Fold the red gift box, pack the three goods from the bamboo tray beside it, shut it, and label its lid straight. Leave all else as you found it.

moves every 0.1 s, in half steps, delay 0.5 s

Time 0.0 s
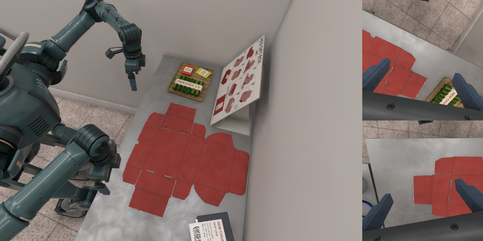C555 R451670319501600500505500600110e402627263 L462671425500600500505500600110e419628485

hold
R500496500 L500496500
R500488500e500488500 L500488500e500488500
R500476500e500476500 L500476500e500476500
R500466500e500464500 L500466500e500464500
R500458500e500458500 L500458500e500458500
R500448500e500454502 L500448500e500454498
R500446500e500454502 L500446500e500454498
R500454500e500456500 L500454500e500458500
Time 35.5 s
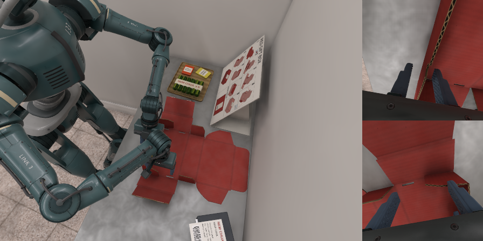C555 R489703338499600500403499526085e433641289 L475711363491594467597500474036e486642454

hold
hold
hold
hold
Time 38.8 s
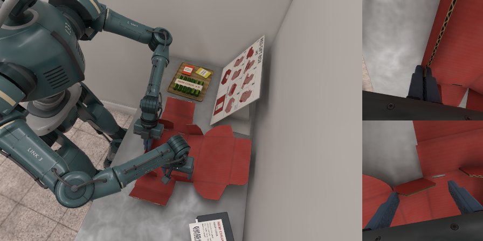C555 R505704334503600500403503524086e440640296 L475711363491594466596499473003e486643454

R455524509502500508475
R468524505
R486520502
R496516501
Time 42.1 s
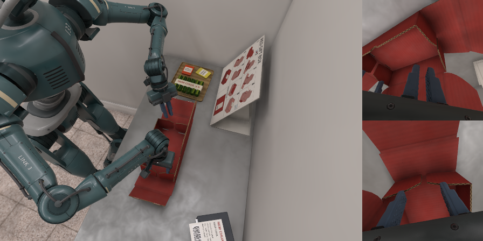C555 R489703338501600500403501524060e432642288 L498690394528590466582496557008e481633485

L545538581495452497500
L525574541497474497500
L506572498499490498526
L492530467
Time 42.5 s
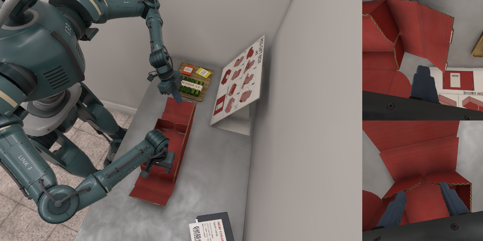C555 R489703338501600500403501524060e432642288 L510692415542588477550498586000e472632499

L489482449500500500537
L485456444
L484448440501500502540
L483450436e537498456
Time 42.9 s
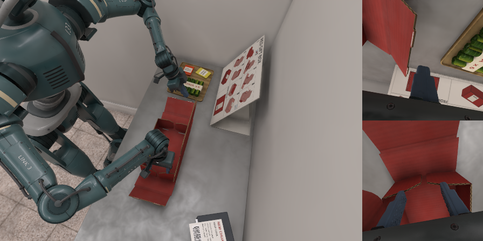C555 R489703338501600500403501524060e432642288 L517702429549586488524500597000e467633504

L483462430500502500523
L485478427
L486496431
L489512441
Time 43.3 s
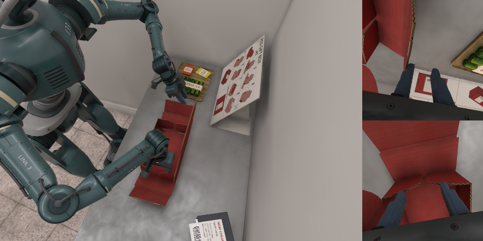C555 R489703338501600500403501524060e432642288 L515698419549586488524500597034e470636498

L490526451
L490536459
L493546469
L496552480e499520475
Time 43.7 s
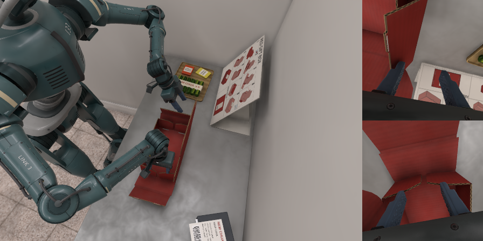C555 R489703338501600500403501524060e432642288 L511691405549586488524500597062e478638488

L497548482502500501484
L496534480
L496530478500500500497
L497532482
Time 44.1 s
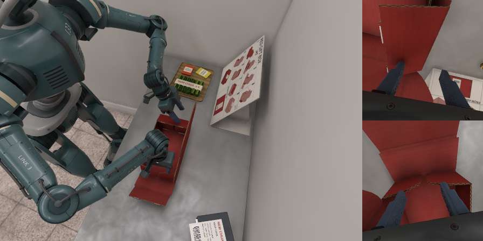C555 R489703338501600500403501524060e432642288 L509696395549586488524500597062e481643477

L498538486501500502504
L500542492
L502536501500500500485
L506530515
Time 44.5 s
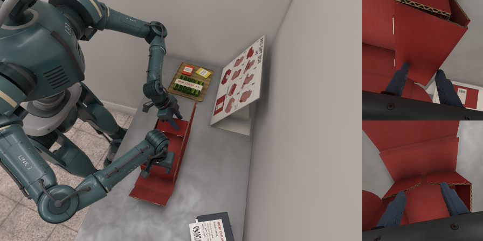C555 R489703338501600500403501524060e432642288 L508705391549586488524500597047e480647472

L511526524
L514522525
L511518522502500499460
L509514516
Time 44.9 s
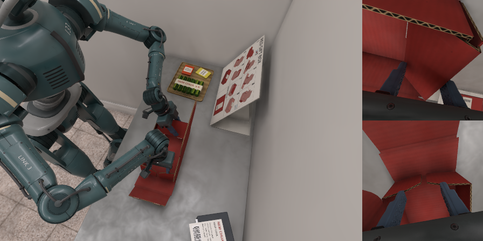C555 R489703338501600500403501524060e432642288 L507712389549587488524500597056e479651469

R498512499499500502500
hold
hold
hold
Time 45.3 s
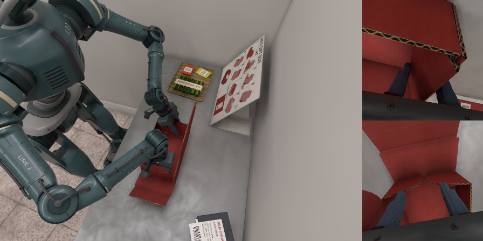C555 R489703338501600500403501524060e432642288 L509716392549586487524501597038e478652471

hold
hold
hold
L501510498500496500507
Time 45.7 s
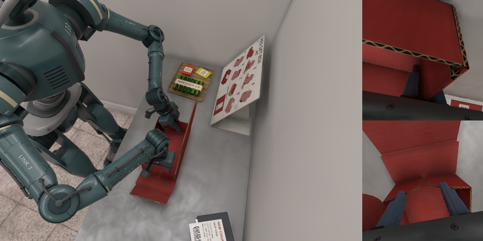C555 R489703338501600500403501523060e432642289 L509717394549586487525500597012e477652473

L501522498e502504491
L502532499502498499507
L500538500
R498512499 L500536500
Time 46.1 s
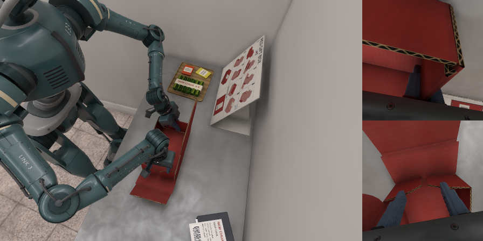C555 R489703338501600500403501523060e432642289 L509717394549586487525500597009e477652473

hold
L502528499501500496507
hold
R497506497501504502460
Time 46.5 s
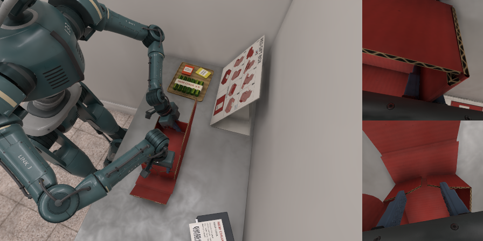C555 R489703338501600500403501523060e432642289 L509719394549586487525500597011e478652472

R496480487503516497460
R496452474506530492460
R496444457509546487460
R492460446511558482462
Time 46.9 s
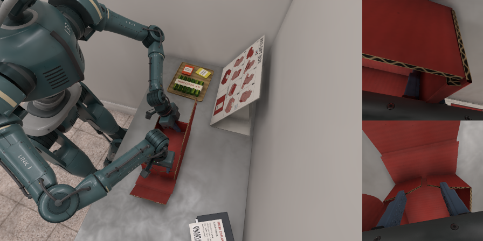C555 R489703338501600500403501523060e432642289 L509720394548587488524500597011e478652472

R492474438513566480500
R494480437513566480500
R498492436513564480500
R500506435513564480500
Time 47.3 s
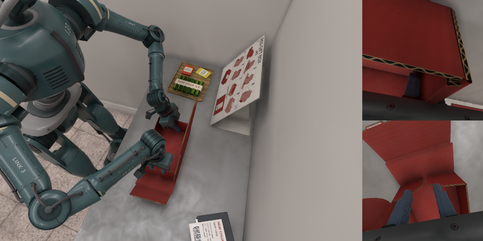C555 R488697335506600503407504538034e429640285 L509720394548587488524500597010e478652472

R501522433513566480500
R503534432513566480500
R502540430513566480500e446502487
R502542430512566478500
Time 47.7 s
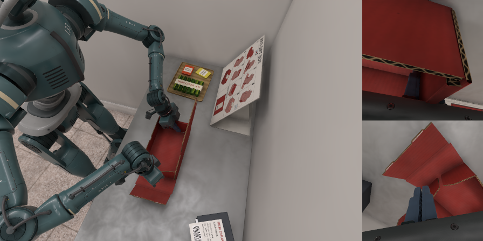C555 R486691322522597505436511576000e415639275 L509720394548587488524500597010e478652472

R501552435511562480500
R500562446509554483510
R503578474507534489507
R507580508503512495512
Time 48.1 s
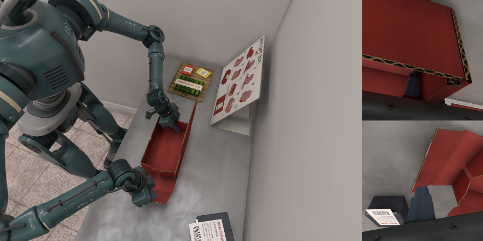C555 R485695308538592500479509597000e402639270 L509720394548587488524500597010e478652472

R511536536
R515480550500500500516
R516442547
R511432538501500502530
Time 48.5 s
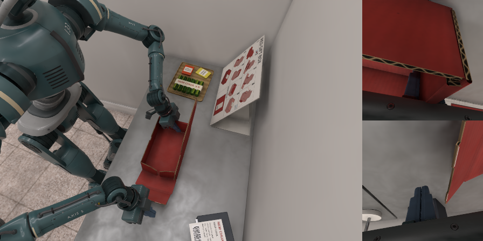C555 R485707296548587489522501598005e394642270 L509720394548587488524500597010e478652472

R513430538e527486498
R516432545500500500526e534490502
R516442554e541498511
R518450561500500500518
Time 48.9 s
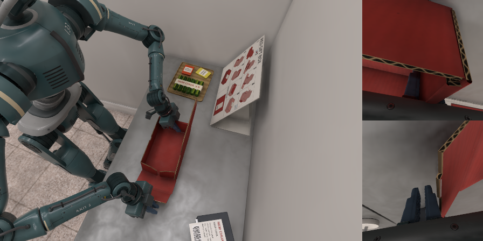C555 R488710303549586488524500597012e396648273 L509720394548587488524500597010e478652472

R521466569
R522484575 L502526499499500496500
R518504568
R517518556
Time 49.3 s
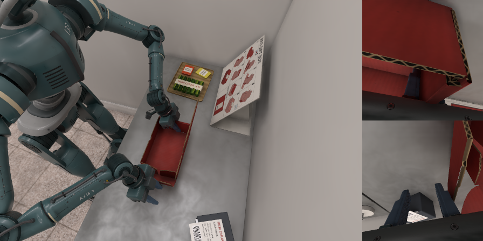C555 R489696312549586488524500597048e402646273 L509720394548587488524500597010e478652472

R513532544
R511542536
R506552525
R503554518501500502484
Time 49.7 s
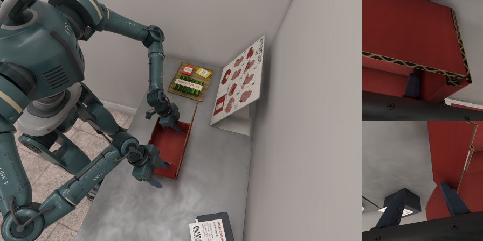C555 R493689327549586488524500597062e412649279 L509720394548587488524500597010e478652472

R505546517e506512515
R506536521499498502494
R506534519
R505536515501500502504
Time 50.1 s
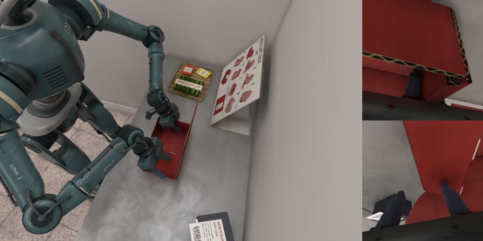C555 R496695336549586488524500597062e418654286 L509720394548587488524500597010e478652472

R503538510
R502538501500500500485
R502532491
R500528479
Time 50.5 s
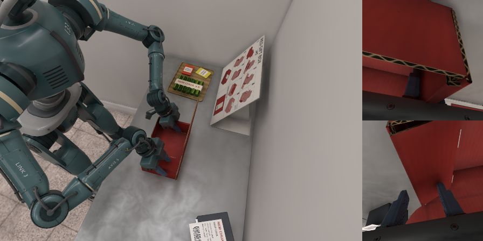C555 R496703340549586488524500597052e420657290 L509720394548587488524500597010e478652472

R501526475
R500524473500500500460
R500518479
hold
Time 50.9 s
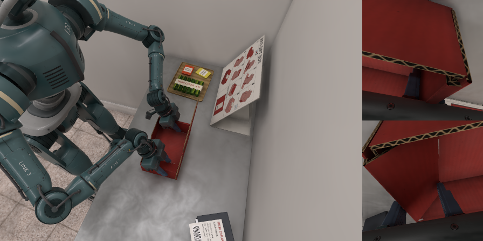C555 R497710341549586488524500597045e419660292 L509720394548587488524500597010e478652472

hold
hold
hold
hold
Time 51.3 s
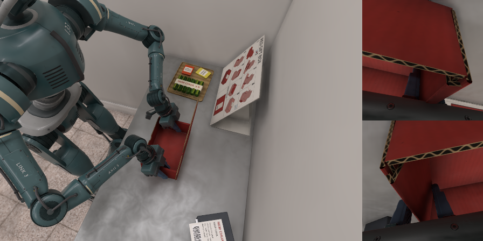C555 R496715338549586490523498597028e417661291 L509720394548587488524500597010e478652472

hold
R503512495499498502497
R503522495
R503532495
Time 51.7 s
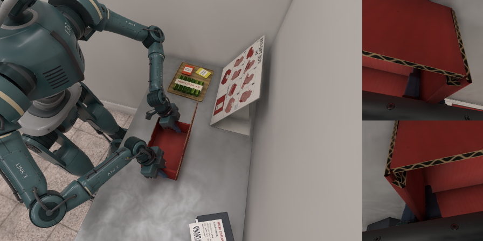C555 R496716337549586489524499597010e416661291 L509720393547587488524500597010e478652471

R503542495
R501540496501496502507
hold
R501530496500498500500
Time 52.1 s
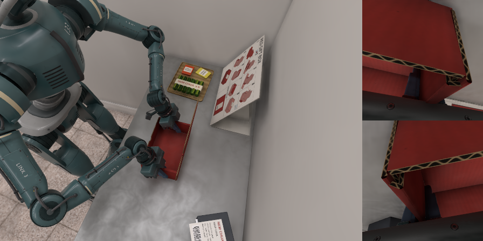C555 R496716337549586488525500597009e416661291 L509720393547587488524501597010e478652471

hold
hold
R504504499500500500500 L504504499500500500500
hold
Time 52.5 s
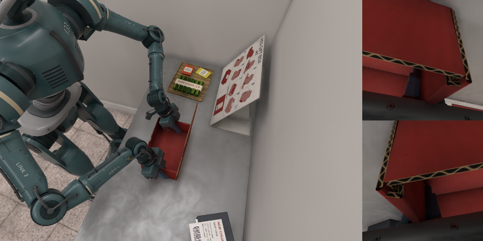C555 R496717337549587488525500597010e416662292 L509720393547587488524501597010e478652471

L504504499499500498500
hold
hold
R500500500500500500500 L500500500500500500500
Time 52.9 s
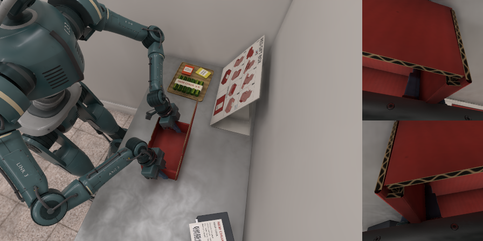C555 R496718337548587488525500597010e416662292 L509720393547587488524501597010e478652471

hold
hold
hold
R502502499500500500528 L502502499500500500528
hold
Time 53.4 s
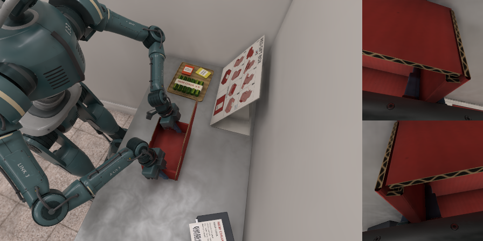C555 R497718337547587488525500597010e416662292 L510720393546588488524501597010e478652471

hold
hold
hold
hold
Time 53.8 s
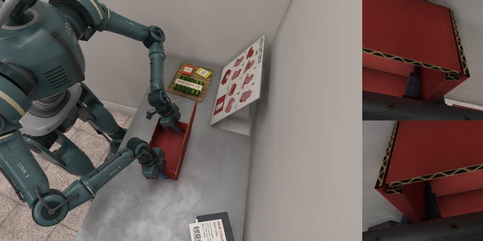C555 R496718337547587488525500597010e416662292 L510719393546588488524501597010e478652472

hold
hold
R500498500499498498500 L500498500501500496500
R498472499499496496500 L497472503500500494500
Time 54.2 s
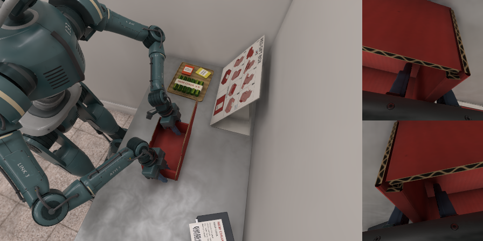C555 R497717337547588488525500597038e417662292 L510719393546588488524501597038e478652471

R496438499 L492440507500500494500
R496410499 L492410507
R495400497498496501526 L489402512501500502540e516458520
R495410489491478505500 L481424541503502511540
R494424479484458511500 L476454574506504521540
R493440471481446514500 L484478599507504525540
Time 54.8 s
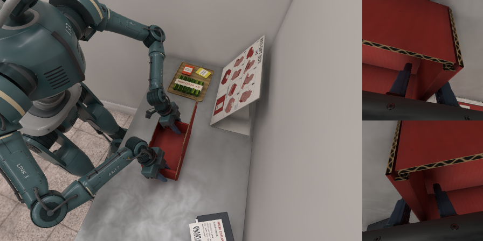C555 R496714336548587489523500597038e416661291 L509715393548587488524500597038e478651472

R493450469479444515500 L498492605507504525540
R492456467479444513500e499444467 L514502604507506523540
R492454467479442515500 L527502605507506523534
R492456467479444515500 L535504602506504521500
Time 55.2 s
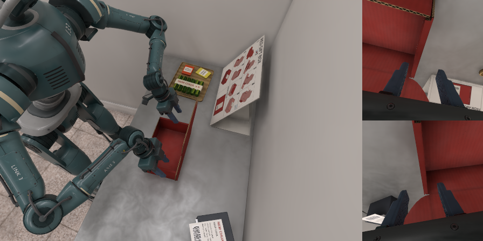C555 R495695335548587490513504599056e418655286 L506698399544589489525500597054e480644478

R492454467479444515500 L537502602508502519500e471464544
R492456467479442515500 L537504602508504519500e475464537
R492454465479442515500 L537502602506504519500e479474527
R492454465479442515500 L539502603506504519500
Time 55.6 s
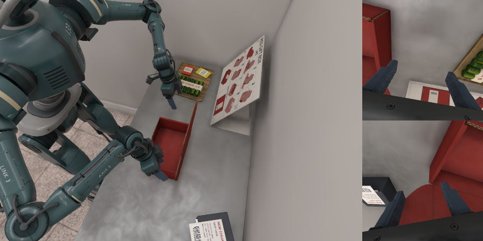C555 R493684328542590495471519594064e418643278 L507697421528596492529499596090e474635495

R492454465479442513500 L536508600505504517500
R492456467481444512500 L530530581504502513500
R492458467481446514500 L521550563505502511500
R496472478488464510500 L512540534
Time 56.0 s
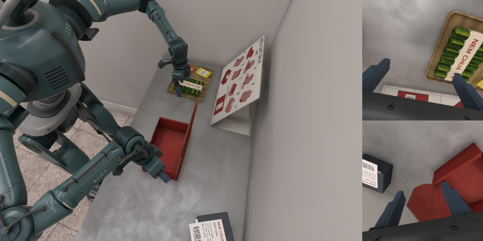C555 R491674322535594497434527571064e417633274 L514697442514599496532499595110e467628505

L505516511
hold
R500500500
L500504500
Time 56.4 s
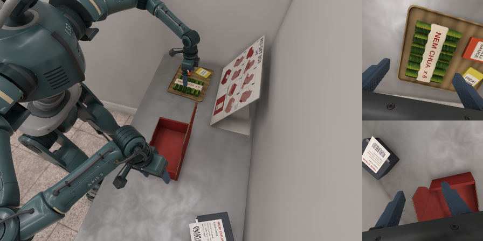C555 R489664314527596495410527534064e416626271 L521701461502600499533500594110e464626508

L494532502500502500500
L490560503500504500500
L492566502
R500500500 L496554501
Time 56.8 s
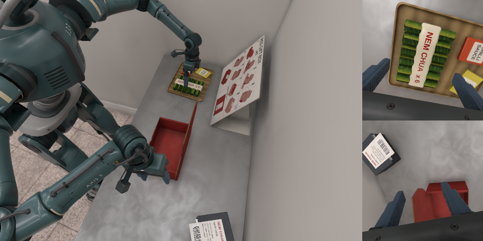C555 R489662312525597495406526523064e416624271 L522705464501600500534500594110e465627507

L498540501
L500530500
L500516500
L500506500
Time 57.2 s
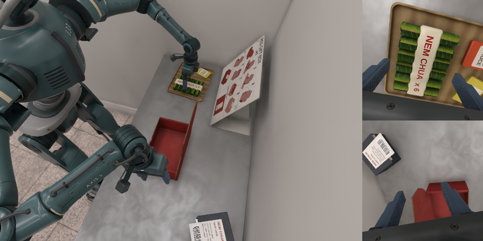C555 R489662313525597495406526523064e416624271 L520713464500600500536500593110e465629507

hold
L500500500500500500473
hold
hold
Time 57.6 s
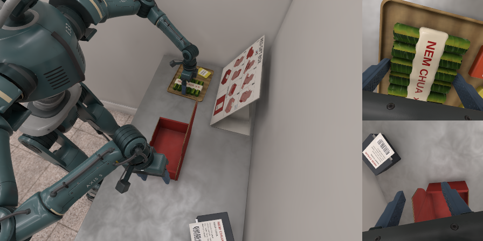C555 R489662313525597495406526523064e416624271 L520720465500600500536500593110e466633505

hold
hold
hold
L500498500
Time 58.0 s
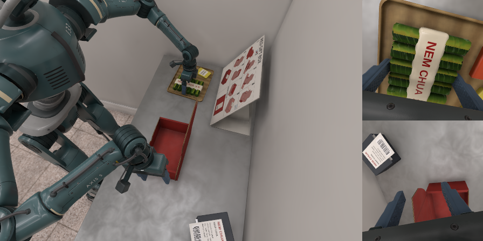C555 R489662313525597495406526523064e416624271 L520721465501600500536500593104e466633505

L500482500
L502462499
L502434499
L500418500e494464516
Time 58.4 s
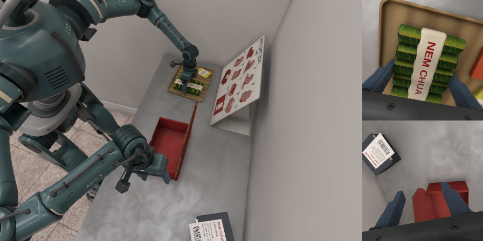C555 R489662312525597495406526523064e416624271 L520721465501600500536500593089e466633505

L500408500
L500414500
L498446501
L500478500
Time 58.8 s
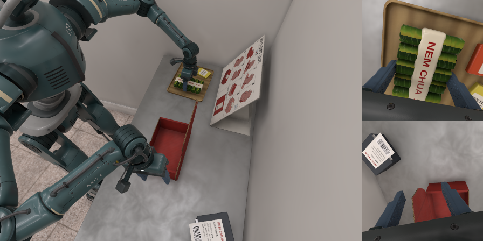C555 R489662313525597495406526523064e416624271 L520716465501600500536500593086e465632506

hold
hold
L487498458500522500500
L477498415500544500500
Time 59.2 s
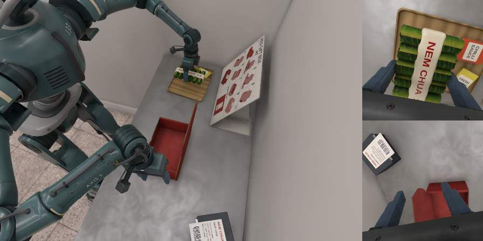C555 R489662313525597495406526523064e416623271 L520698465501600500536500593086e463625509

L472498392500554500500
L473498395500554500500
L472496398500554500500e542512452
L472496398500552500500e544512445
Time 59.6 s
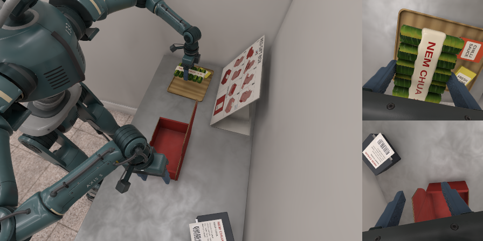C555 R489662313525597495406526523064e416623271 L520697464501600500537500593085e463624510

L473496395500552500500e543512441
L473498395500552500500
L473496395499552498500
L471498396500550500500
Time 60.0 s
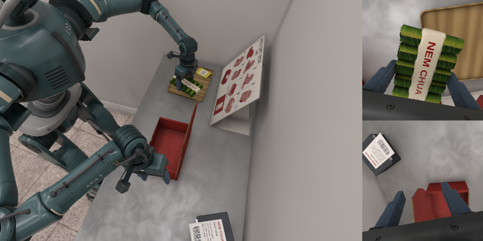C555 R489662312525597495406526523064e416623271 L515697443500600500569500572086e469628503

L474498397500548500500
L476498399500544500500
L476498399500538500500e528504412
L476500399500534500500e523502410
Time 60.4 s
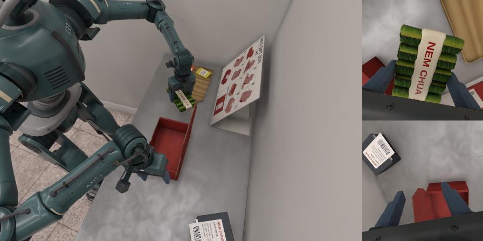C555 R489662313525597494406526523064e416623271 L509697421500600500591500542086e478631491

L475500395498534499500e518502405
L475500397498532499500
L475500395500532500500
L478500406500530500500
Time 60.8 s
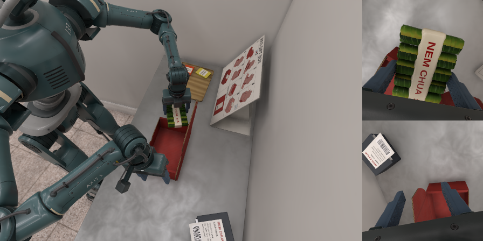C555 R489662313525597494406526523064e416623271 L504697399500600500600500509086e486634474

L484500440500520500500
L496498478
L502498499
hold
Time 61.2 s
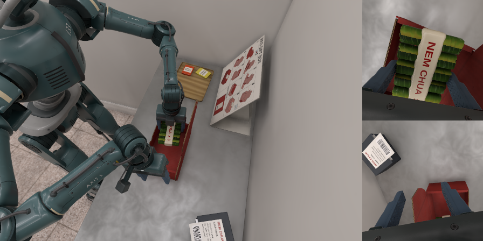C555 R489662313525597494406526523064e416623271 L499697378500600500599500485086e489635454

L500506500
L502538499
L504574499
L502588499
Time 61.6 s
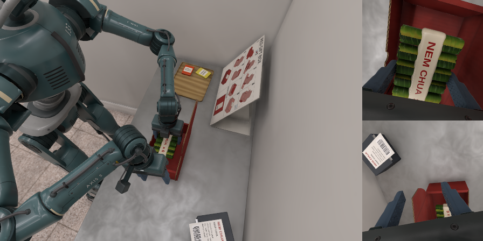C555 R489662313525597495406526523064e416623271 L496698367500600501596500473086e489635441

L500582500
L500566500
L500548500499500498522
L502524499
